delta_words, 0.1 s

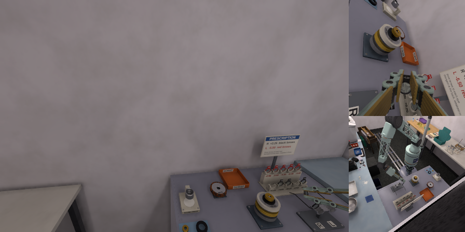R 662 591 511, -57 47 67, 23 -70 68, 18. Camera 757, 0 34 94, 100 0 0

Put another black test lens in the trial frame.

R right 4 up 1 near 3 cw 6 tipleft 8 close 5
